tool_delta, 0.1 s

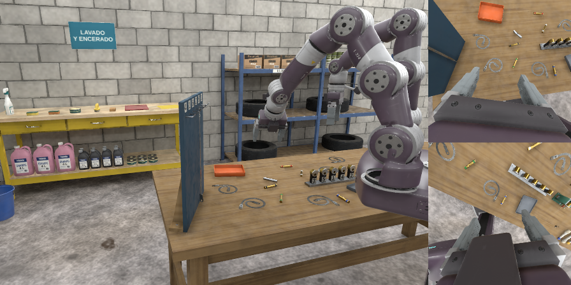R 516 240 1215, 0 100 0, 56 0 83, 94. L 204 277 1059, -4 83 55, 100 4 1, 85. Base. Camera 608, 0 27 96, 100 0 0

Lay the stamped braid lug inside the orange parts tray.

R500500500500500500500 L532485497516511497500
